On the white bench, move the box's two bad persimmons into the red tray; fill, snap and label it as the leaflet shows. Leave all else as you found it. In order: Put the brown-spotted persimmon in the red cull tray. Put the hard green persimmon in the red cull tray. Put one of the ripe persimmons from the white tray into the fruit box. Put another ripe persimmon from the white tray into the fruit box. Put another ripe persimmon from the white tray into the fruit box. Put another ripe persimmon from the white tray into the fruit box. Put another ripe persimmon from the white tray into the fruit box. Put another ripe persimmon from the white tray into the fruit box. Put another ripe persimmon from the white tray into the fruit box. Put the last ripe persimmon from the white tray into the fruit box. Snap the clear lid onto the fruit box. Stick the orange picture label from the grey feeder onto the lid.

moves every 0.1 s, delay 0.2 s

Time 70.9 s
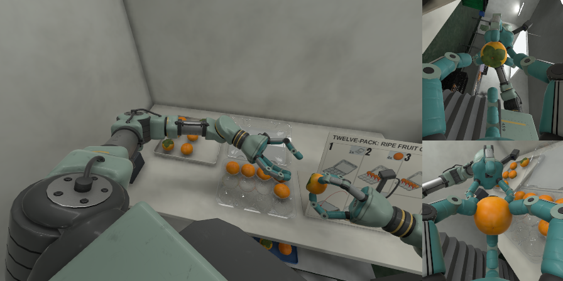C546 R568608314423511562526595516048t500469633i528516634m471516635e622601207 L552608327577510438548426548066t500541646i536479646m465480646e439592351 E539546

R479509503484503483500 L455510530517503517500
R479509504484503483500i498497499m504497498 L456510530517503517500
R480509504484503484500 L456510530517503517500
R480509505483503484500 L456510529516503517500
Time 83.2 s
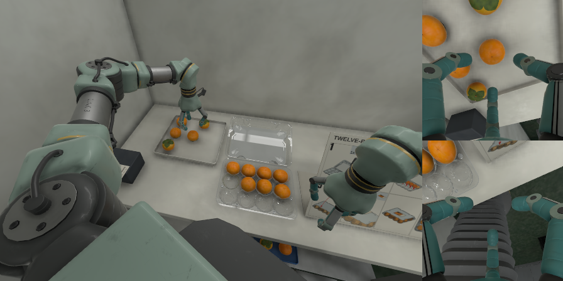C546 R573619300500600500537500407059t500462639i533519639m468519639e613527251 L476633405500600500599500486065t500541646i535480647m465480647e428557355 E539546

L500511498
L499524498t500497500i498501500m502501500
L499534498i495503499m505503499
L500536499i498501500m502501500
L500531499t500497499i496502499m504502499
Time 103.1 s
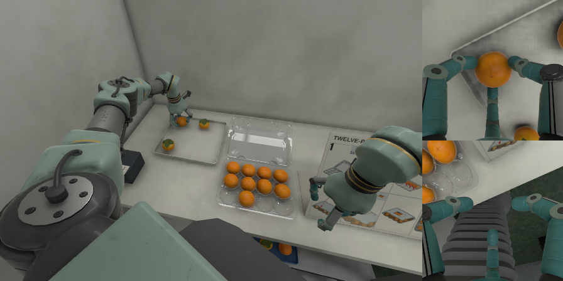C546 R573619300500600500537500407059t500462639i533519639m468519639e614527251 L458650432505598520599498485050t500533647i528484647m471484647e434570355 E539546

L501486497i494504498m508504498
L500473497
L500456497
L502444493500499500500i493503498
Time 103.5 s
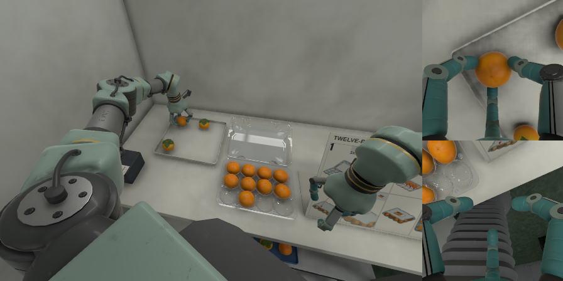C546 R573619300500600500537500407059t500462639i533519639m468519639e613527251 L459648431505598520599498485047t500532646i527485646m473484646e433569355 E539546

L510443481500497500500
L517451466499494500500e476471493
L524468452499492500500
L529484444499490500500
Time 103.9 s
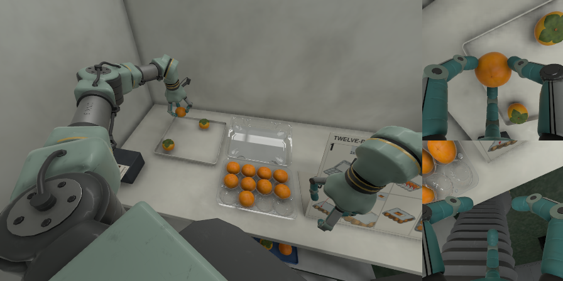C546 R573619299500600500537500407059t500462639i533519639m468519639e614527251 L461629426505598521599498488047t500532646i527484646m473484647e424558353 E539546

L531495439499489499500
L532498438499489499500
L532498438498489499500
L533498438498489500500
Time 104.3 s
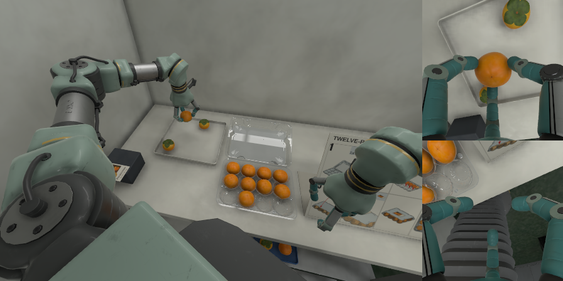C546 R573619300500600500537500407059t500462639i533519639m468519639e614527251 L470626409503598520600497499047t500532646i527484646m473484647e418555350 E539546

L533498438498489500500
L533499437499490500500
Re499501501 L532499438499490499500e517498508
L532499438499489499500
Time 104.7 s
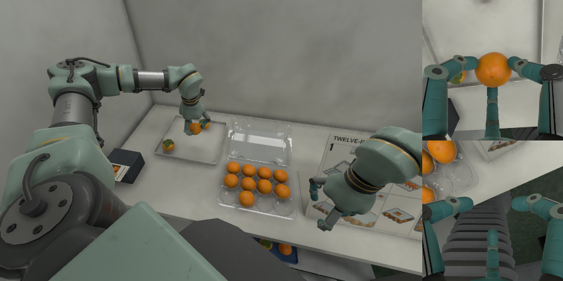C546 R573619300500600500537500407059t500462639i533519639m468519639e614527251 L482625388500598519599497512047t500532646i527484646m473484647e417555350 E539546

L532498439499489499500i494504498m506505498
L532498438498489500500
L532498438498489500500
L532499438498489500500
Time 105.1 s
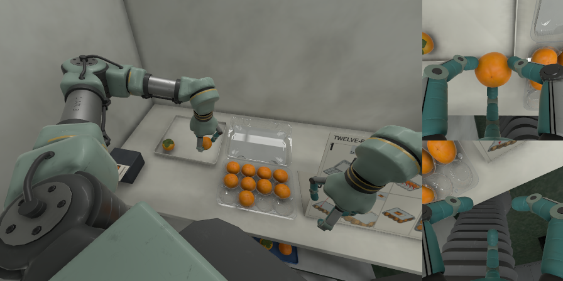C546 R573619300500600500537500407059t500462639i533519639m468519639e613527251 L493625367499598519597496525047t500532646i527484646m473484647e423554353 E539546

L532499438499489500500
L531501439499489500500
L530507442499491499500
L526514448499493499500
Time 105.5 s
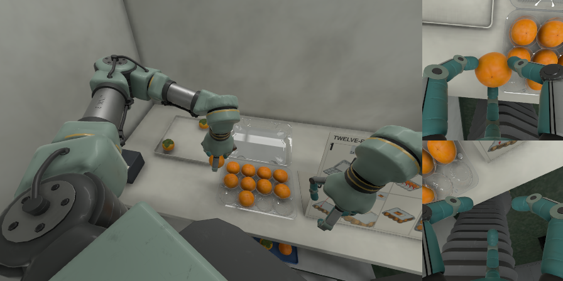C546 R573619300500600500537500407059t500462639i533519639m468519639e613526252 L505625343496599517592497539047t500532646i527484646m473485647e443556359 E539546

L520518460
L513517472
L507511484
L503505493
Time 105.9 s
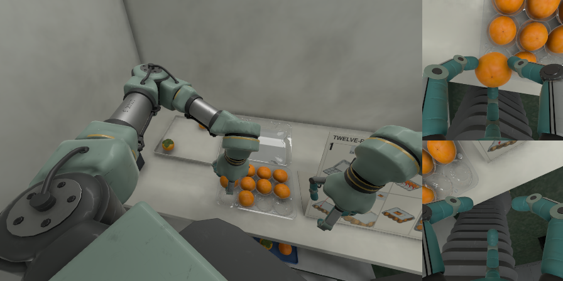C546 R573619300500600500537500407059t500462639i533519639m468519639e613526252 L513631328496599516590497544047t500532646i527484646m473485647e459563360 E539546

hold
hold
hold
L499510500
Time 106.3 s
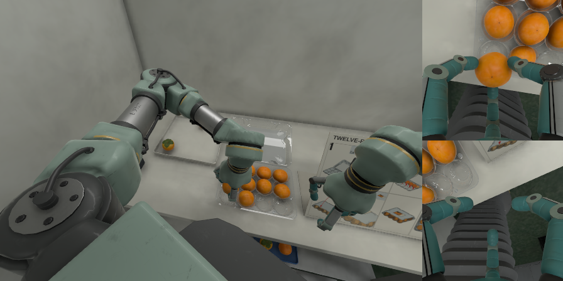C546 R573619300500600500537500407059t500462639i533519639m468519639e613526252 L514633327496599515590497544047t500532646i527484646m473485647e462564359 E539546

L499521500
L499529500
L500528500i495505498m507504498
L500523499500500500500
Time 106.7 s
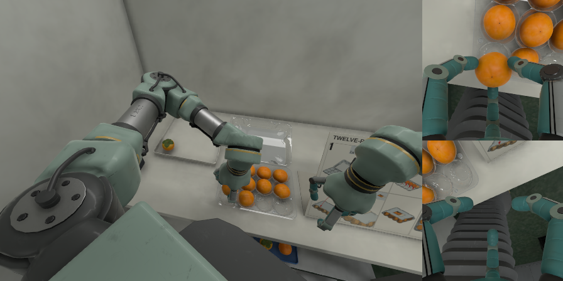C546 R573619300500600500537501407059t500462639i533519639m468519639e613526252 L514638327496599515590497544047t500532646i527484646m473485647e461566359 E539546

L500518499t500496499i496504498m505503498
L499511498t500499500i498501500m501501500
Lt500501500i500499500m499500500
Lt500502500i502498500m498499500
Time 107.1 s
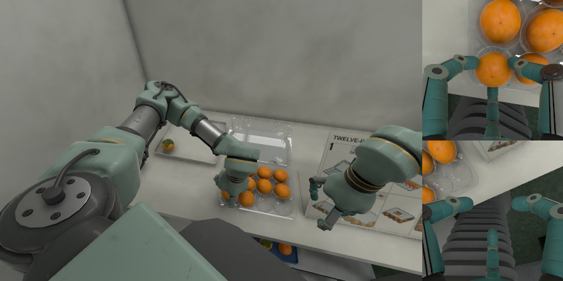C546 R573619300500600500537500407059t500462639i533519639m468519639e613526252 L514646327496599515590497544047t500532646i527485646m473484647e461572358 E539546

Lt500503500i502498500m497499500
Lt500502500i503498500m497498500
hold
Lt500501500i502499500
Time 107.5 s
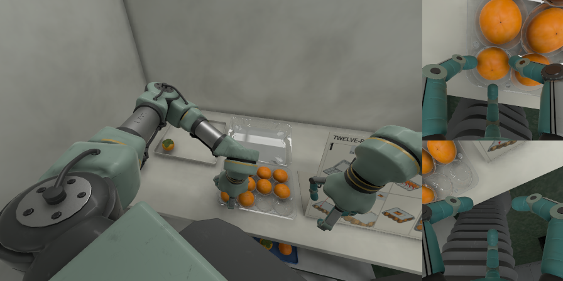C546 R573619300500600500537500407059t500462639i533519639m468519639e613526252 L514647327496599515590497544052t500535646i529483646m471484647e461573358 E539546

L500497499
L500488499
L500476499
L500460501
L499450506500501500500t500504500i504498500m496498500
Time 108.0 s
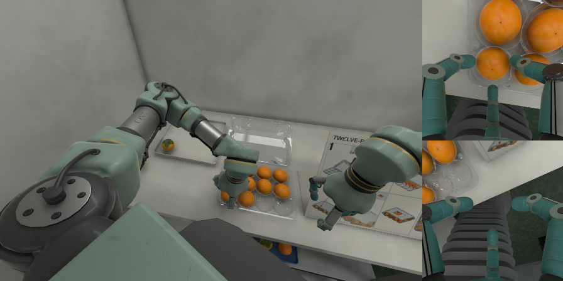C546 R573619300500600500537500407059t500462639i533519639m468519639e613526252 L514645327496599515590497544055t500536646i531482646m469482647e461571359 E539546

L495451520500504500500t500505500i504497500m495497500
L490460535500507501500
L486475550500510501500
L484487558500511500500
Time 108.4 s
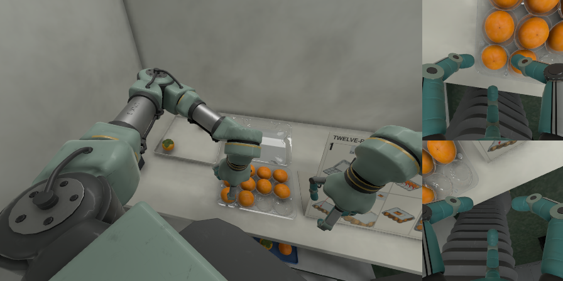C546 R573619300500600500537500407059t500462639i533519639m468519639e613526252 L513631330496599515590497543061t500539646i533481646m467481647e458563360 E539546

L483495561500512500500i501500500
L484498562500512500500
L484498562501512500500
L484499561501512500500
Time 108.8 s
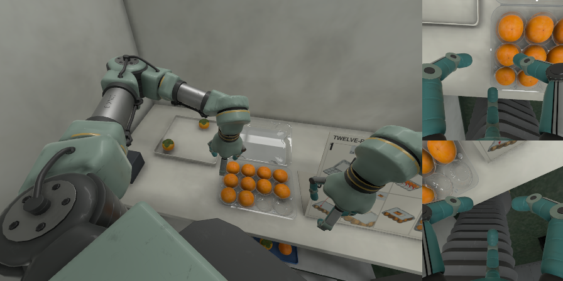C546 R573619300500600500537500407059t500462639i533519639m468519639e613526252 L508625349498599515595497531065t500541646i535479646m464480647e443556359 E539546

L484498561501512500500
L484498561501512501500
L484498562501512501500
L484498561501512500500
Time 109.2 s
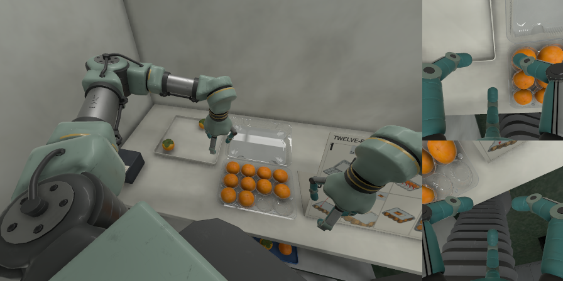C546 R573619300500600500537500407059t500462639i533519639m468519639e613526252 L503625371500599515599497517066t500541646i535480646m464480647e434554357 E539546

L484498561501513500500
L484498561501513500500
L484499561501512500500
L484500560501511500500
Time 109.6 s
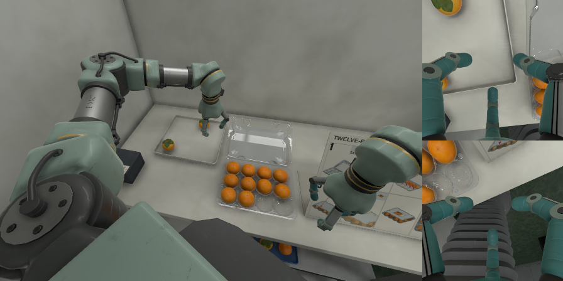C546 R573619300500600500537500407059t500462639i533519639m468519639e613526251 L497625393502599515600498503066t500541646i535480646m464480647e432554356 E539546

L485507556501509500500
L487514549501507501500
L490518536
L493516524501502500500
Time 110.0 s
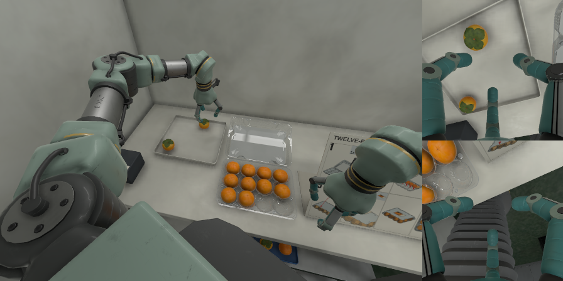C546 R573619300500600500537500407059t500462639i533519639m468519639e613526251 L491627417504599514599498488066t500541646i535480646m464480647e442557358 E539546

L496510511
L498504504
L500499499
hold
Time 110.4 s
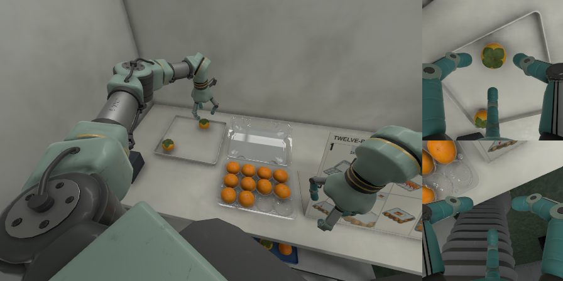C546 R573619299500600500537500407059t500462639i533519639m468519639e613526251 L489632426504599515599498485066t500541646i535480646m464480647e447560359 E539546

hold
hold
hold
hold
hold
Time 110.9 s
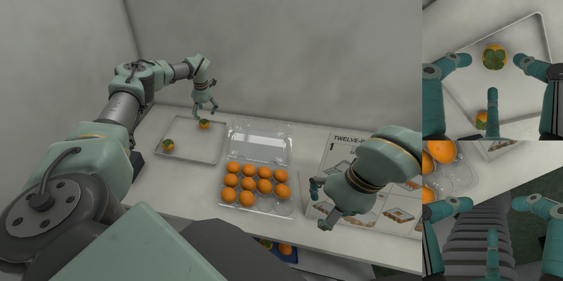C546 R573619300500600500537500407059t500462639i533519639m468519639e613526251 L489633426504599515599498485066t500541646i535480646m464480647e447560359 E539546

hold
R500498499502500501500 L500510497
R500497499504499503500 L500523497t500497500i497501500m503501500
R501497499506498504500 L500535496i496502499m505503499
R501497499507498505500 L500537497i498501500m502501500
R501497500508498505500 L500532497t500497499i496502499m504502499
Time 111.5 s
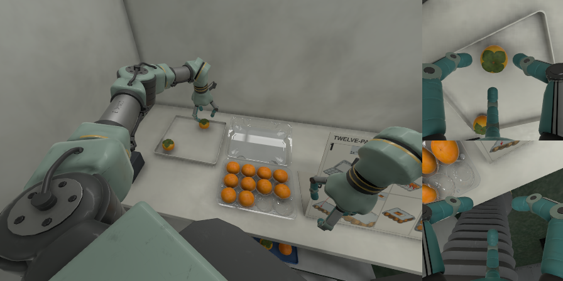C546 R573619300498600503537504407059t500462639i533519639m468519639e614527250 L489638426504599515599498485064t500540646i535480646m465480647e448562359 E539546

R501496500508497506500 L500524498t500497500i498501501m502501500
R501495500509497506500 L499513498t500496500i497502500m504502500
R501495500510496507500 Lt500496501i497502501m503502501
R501496500511496507500 L500500497t500496500i496502500m504502500
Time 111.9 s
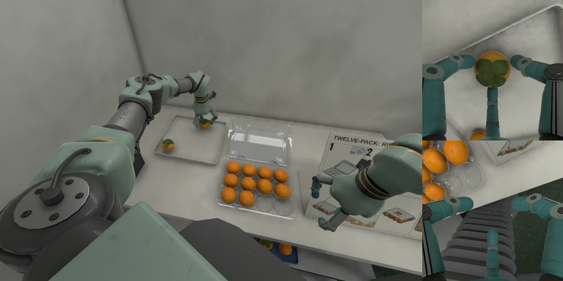C546 R573618301491599512540515409059t500462639i533519639m468519639e618529245 L489649426504599515599498485056t500536646i531482646m469482646e451569358 E539546

R501496500511496508500 Lt500501500i496502500m499500500
R501496500511497508500 Lt500498499i497502499m503502499
R501496501511497508500 Lt500494499i493504498m507505498
R501496501511497508500 Li494504498
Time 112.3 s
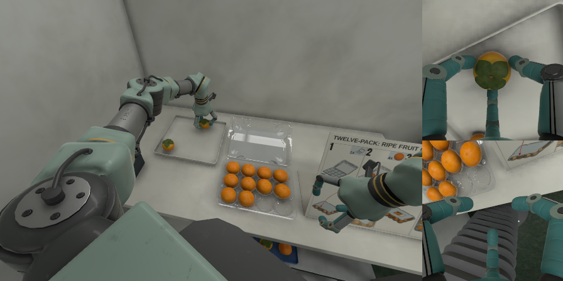C546 R573616302482595524542529414059t500462639i533519639m468519639e623533237 L489650426504599515599498485053t500534647i529483647m470483647e451570358 E539546

R501496501511496508500 L500498498t500494499
R501496500511496507500 Li494504498
R501496500511496507500 L500496498
R501496501511496508500 L500486498
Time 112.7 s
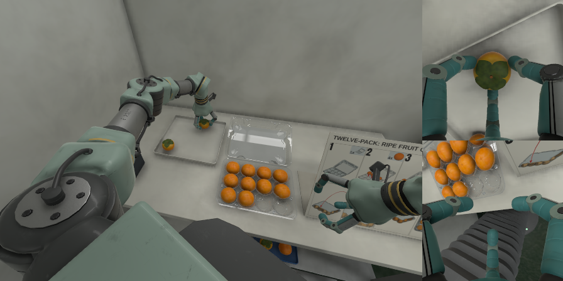C546 R573615303472589535542544421059t500462639i533519639m468519639e628538229 L489650426504599515599498485050t500533647i529483646m472484646e451570358 E539546

R501496501511496508500 L500473498
R501496500511497508500 L502456495499500499500
R501496500511497508500 L505446490497499498500
R501496500511497508500 L514446477493498495500
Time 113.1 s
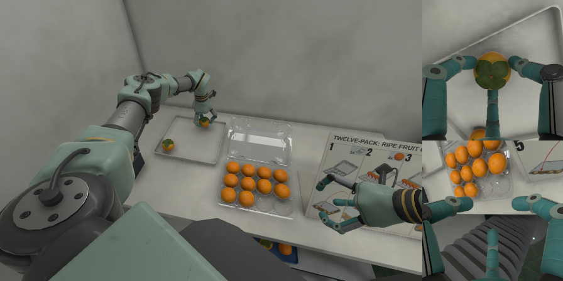C546 R573614304462581544541558429059t500462639i533519639m468519639e631545221 L489645426504599515599498485050t500533647i529483646m472484646e450568358 E539546

R501497501511496507500 L522455465489497492500
R501497501511496507500 L530468454485496489500
R500497501511496508500 L534478449483495487500
R500496501511497508500 L536485446481494486500
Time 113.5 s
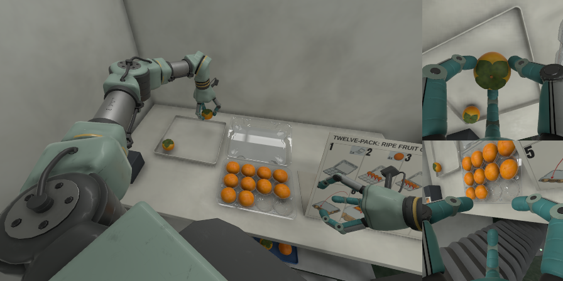C546 R573613305453571552538570439059t500462639i533519639m468519639e633551214 L494628418511599507599490488050t500533647i529483646m472484646e445559359 E539546

R500496501511497508500 L536487445481494485500
R500496501511497508500 L536488445481494485500e494506499
R500497501511496508500 L536488445481495485500
R500496501511496508500 L536488446481495486500
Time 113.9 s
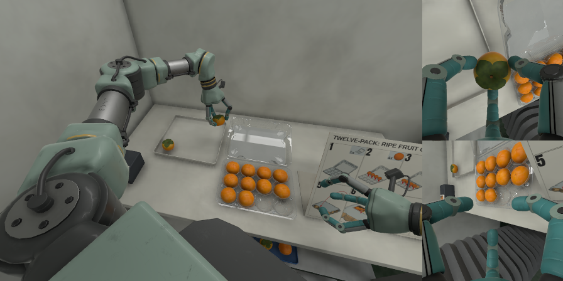C546 R573611306444559559533581451059t500462639i533519639m468519639e634559209 L507623399527595487596472499050t500533647i529483646m472484646e440558358 E539546

R501496501511496507500 L536488446481495486500
R501496501511496507500 L536489445481494486500
R501497502511497507500 L536489445481494485500
R500497502511497508500 L536489445481494485500
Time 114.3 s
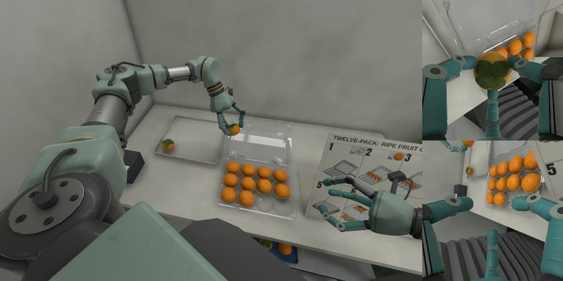C546 R573610307437545563527589463059t500462639i533519639m468519639e633569205 L520619380544584469590458513050t500533647i529483646m472484646e437561357 E539546

R500497502511497508500 L536488446481494485500
R500496501512496508500 L536488446482494485500
R500496501512496508500 L536489445482494485500
R500496502511496508500 L536489445482495485500t500495498m506503498
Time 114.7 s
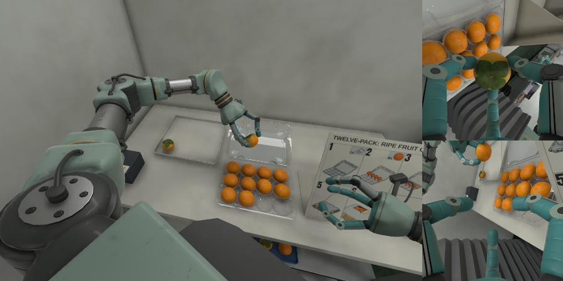C546 R574609308431531565520595476059t500462639i533519639m468519639e631580202 L534615361560566455580448530049t500533647i529483646m472484646e435568356 E539546

R499496502511497507500 L536489445481495486500
R500497502510497506500 L536489446481495486500e512530495
R500497501508497506500 L535490446482494486500
R500497501507498505500 L532490450483494487500
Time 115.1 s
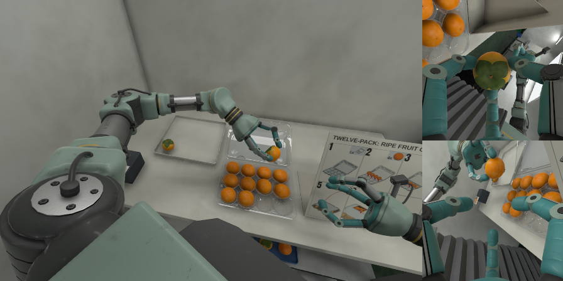C546 R574608309425514565511599491059t500462639i533519639m468519639e626593201 L549610339574541447567444549049t500533646i529483646m472483646e437580354 E539546

R499497501507498505500 L528491455485495488500
R499497501506498504500 L524492462487496489500
R499498501506498504500 L520493468490497491500
L513495480494498494500
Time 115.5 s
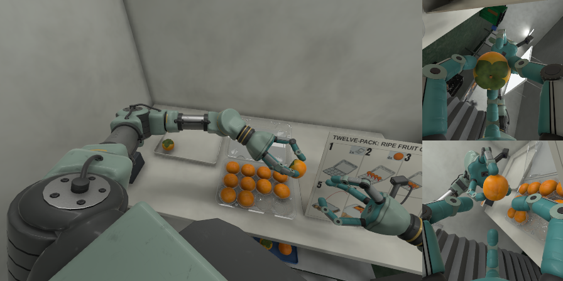C546 R574607310423505563506600499059t500462639i533519639m468519639e624597202 L559607325581522446556445562049t500533646i529483646m472483646e440589352 E539546

L505497489497499497500
hold
hold
hold
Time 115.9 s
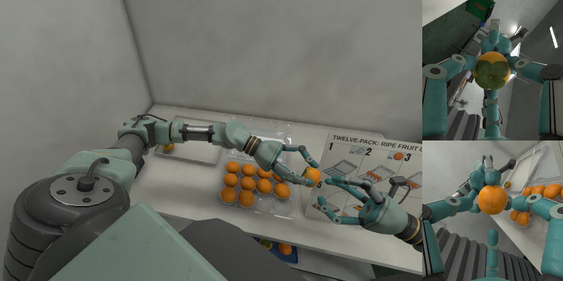C546 R574606311422500563503600503059t500462639i533519639m468519639e622601203 L563606318583512446551446567049t500532646i529483646m472483646e443596350 E539546

hold
hold
L500499500
R498499499 L499500500
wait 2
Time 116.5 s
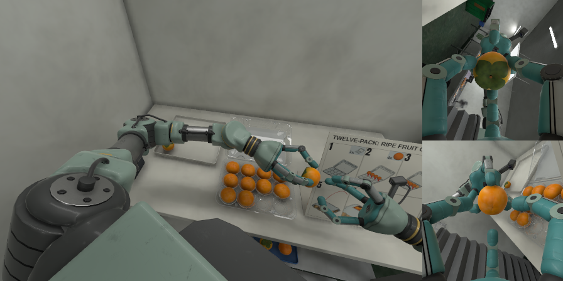C546 R574606311422500563503600503059t500462639i533519639m468519639e622601203 L563606319583512446551446567049t500532646i529483646m472483646e443596350 E539546

hold
hold
R493498505
R486498510
R480498514
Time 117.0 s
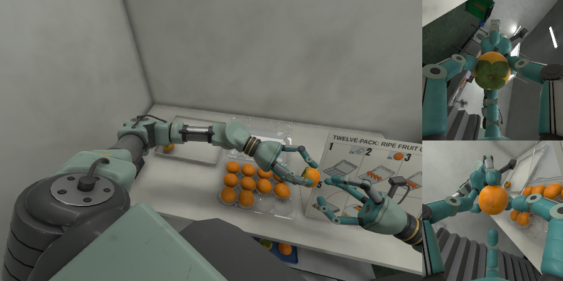C546 R573606311422500563503600503059t500462639i533519639m468519639e622601203 L563606319583512446551446567049t500532646i529483646m472483646e443596349 E539546

R479499515
R481499514500499500500
R484499510
R491498506
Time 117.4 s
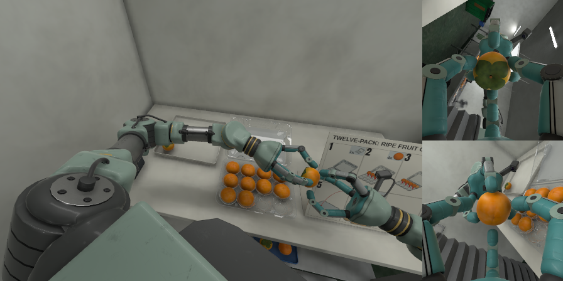C546 R566606316422500562503600503059t500462639i533519639m468519639e621603209 L563606319583512446551446567049t500532646i529483646m472483646e443596349 E539546

hold
hold
Rt500502498i497498495m503498495
R499499499t500506494i496498494m504498494
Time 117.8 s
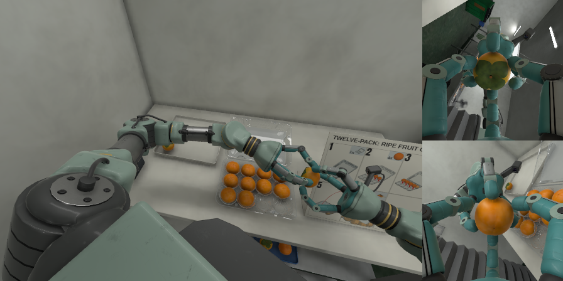C546 R564606318421500562503600503059t500462639i533519639m468519639e620603211 L563606319583512446551446567049t500532646i529483646m472483646e443596349 E539546

Ri496498494m504498494
Rt500503496i500500501m499500500
Ri501501502
Rt500500499
Rt500502499m500500501
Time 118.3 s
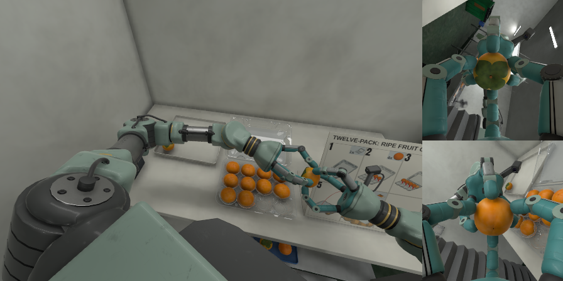C546 R564606318421500562503600503051t500468634i530517634m471517634e620603211 L563606319583512446551446567049t500532646i529483646m472483646e443596349 E539546

Rt500503499
Rt500503500
Li493504498m505505499
Rt500498502i499499500m501500500
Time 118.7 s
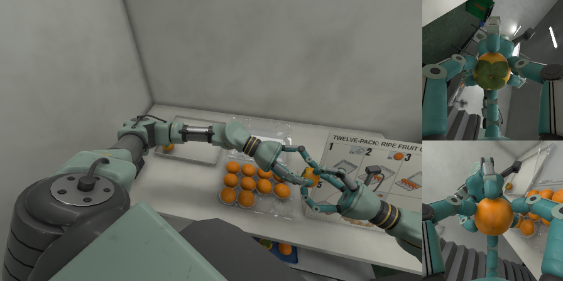C546 R564606318421500562503600503052t500469632i531518636m469517636e620603211 L563606319583512446551446567049t500532646i529483646m472483646e443596349 E539546

Rt500499501i496497498m504498498
Rt500501500i494496498m506497498 Lt500497500i495503499m504503499
Lt500499500i499501500m502501500
Lt500501500i501500500m500499500
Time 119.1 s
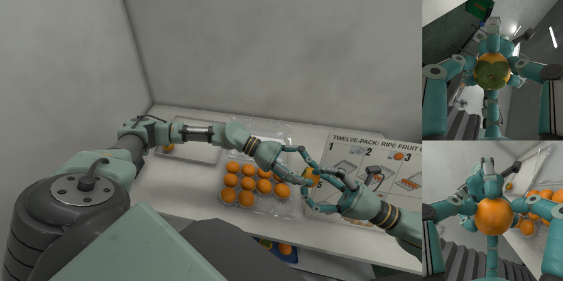C546 R564606318421500562503600503051t500469634i530517636m470517636e620603211 L563606319583512446551446567049t500533646i528483646m472484647e443596349 E539546

Lt500502500i502499500m498499500
Lt500503500i503498500m497498500
Lt500504500i504498500m496498500
Lt500505500i505497500m495497500
Lt500504500
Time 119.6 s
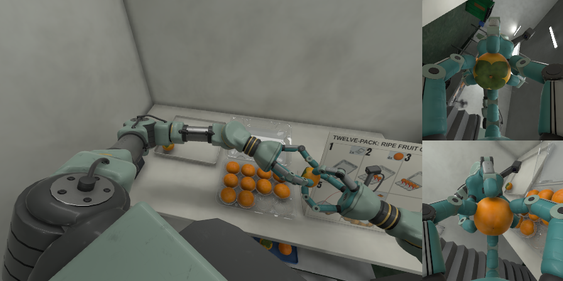C546 R564606318421500562503600503048t500469634i529516636m472516635e620603211 L563606319583512446551446567055t500535646i531482647m470482647e443596349 E539546

Lt500503500m497498500
hold
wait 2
Re493511501
Re489517500
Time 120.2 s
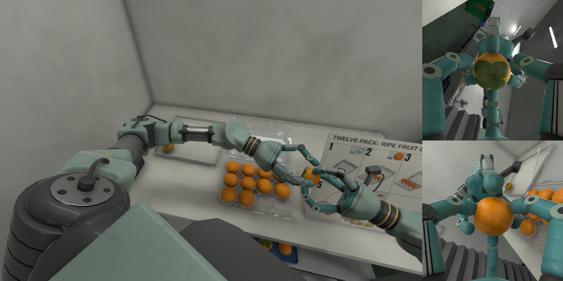C546 R564606318421500562503600503049t500469634i529517636m472517635e620603211 L563606319583512446551446567065t500540646i535479647m465480647e443596349 E539546

Re486521500
R505498494e489516496 L493499504
R513499488 L484499511501500501500
R516501485497501497500 L471501520504501503500
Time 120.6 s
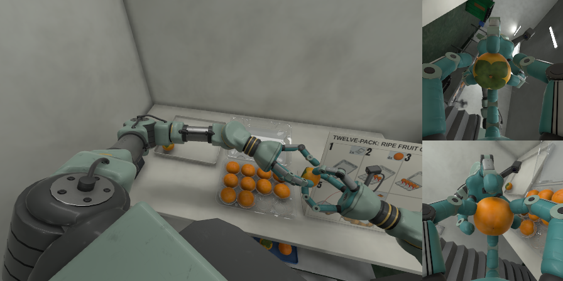C546 R564606318421500562503600503049t500469634i529517636m472517635e616609211 L563606319583512446551446567065t500540646i535479647m465480647e443596349 E539546

R512504486492503493500m503497498 L459503526507503507500
R502506491487504490500 L451506530511505510500
R494508496484505488500 L446508533514507512500
R489508500483505487500 L445510533516507514500
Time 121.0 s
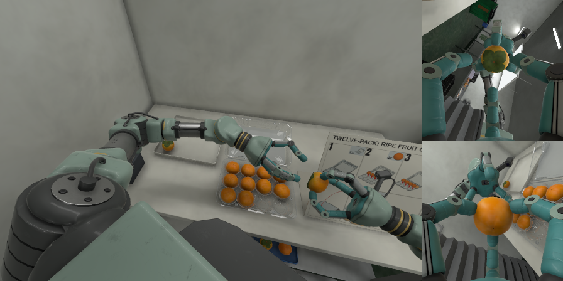C546 R569607314422505563506600499049t500469634i529517636m472517635e618607206 L555607325582517446554446564065t500541646i535479647m465480647e436593349 E539546

R487508503483505487500 L444510533517507514500
R487508503483505487500 L445510533517507515500
R487509503483505487500 L445510533516508515500
R487508503483505486500 L445510533516508515500
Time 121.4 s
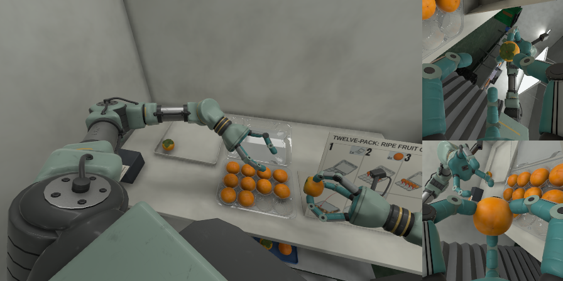C546 R566612314428529564520596479049t500469634i529516636m472516635e625595208 L536611336574539445567444550065t500541646i535479647m465480647e424581350 E539546

R486508503483505486500 L445510532517508514500
R486508504483506486500 L445510532517507514500
R486509504483506487500 L445511532517507515500
R487509504483506487500 L445511532517507515500
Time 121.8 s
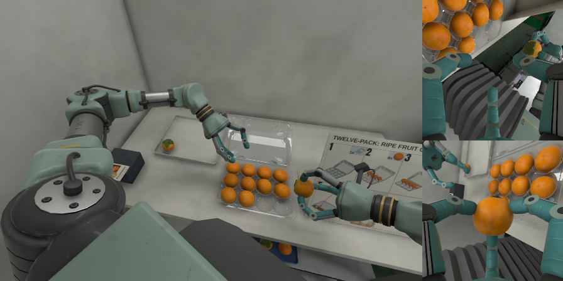C546 R561616315440555558535583457049t500469634i529516636m472516635e629580220 L513617350558564450581450530065t500541646i535479647m465480647e415570348 E539546

R486509504483505487500i497496499m503498500 L446511531517507515500
R486509504483505486500 L446510531517507515500
R486509504483505486500 L446510531516507515500
R486509504483506486500 L446511532516507515500
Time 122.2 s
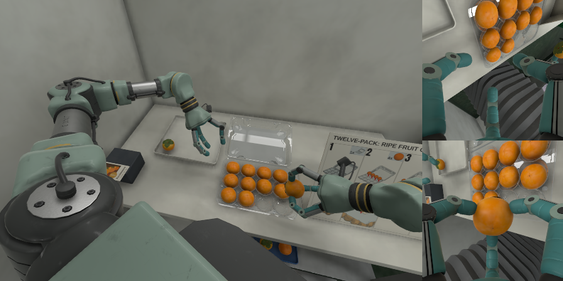C546 R557621317454574548543566439049t500468634i529516636m471516635e626572235 L494622362542582461591460514065t500541646i535479647m465480647e410565346 E539546

R486509504483505487500 L446511531516507515500
R486509504483505487500 L446511530517507515500
R486509503483505487500 L446510530517507514500
R486509503484505486500 L450510528516507513500
